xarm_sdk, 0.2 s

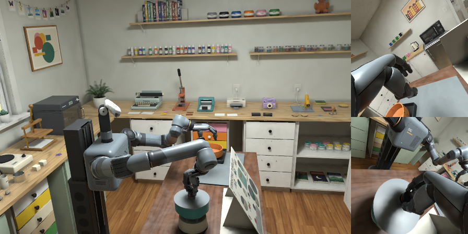R 550 -290 193, 0 1 -100, -62 78 0, 29, tips 17 23 124, 25 69 125, 6 68 125, -13 40 64. L 618 184 244, 44 10 -89, -87 -20 -45, 44, tips 16 -17 123, 26 -77 125, 6 -77 125, -15 -77 121. Base. Camera 688 -1487 943, -15 94 -31, 99 15 -5
right.set_servo_cartesian([550.4, -289.8, 192.6, 179.9, 0.5, -141.6])
right.set_gripper_position(257)
right.move_thumb(16.7, 22.7, 123.7)
right.move_index(25.5, 68.6, 124.8)
right.move_middle(5.6, 67.9, 124.6)
right.move_ring(-13.2, 40.3, 63.8)
left.set_servo_cartesian([618.2, 184.0, 244.2, -153.4, -0.2, -77.2])
left.set_gripper_position(386)
left.move_thumb(16.3, -17.1, 123.4)
left.move_index(26.3, -77.1, 124.6)
left.move_middle(5.6, -77.4, 124.7)
left.move_ring(-15.3, -77.4, 121.1)
base.move(0.0, 0.0, 0.0)

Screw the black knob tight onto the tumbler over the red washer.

right.set_servo_cartesian([550.4, -290.2, 191.6, 179.9, 0.5, -151.1])
right.set_gripper_position(122)
right.move_thumb(17.7, 29.7, 122.7)
right.move_index(25.5, 66.5, 123.8)
right.move_middle(5.6, 65.4, 123.8)
right.move_ring(-13.2, 40.3, 61.7)
left.set_servo_cartesian([618.1, 184.1, 244.3, -153.4, -0.2, -77.2])
left.set_gripper_position(389)
left.move_thumb(16.4, -17.1, 123.5)
left.move_index(26.7, -76.9, 125.2)
left.move_ring(-15.4, -77.2, 121.1)
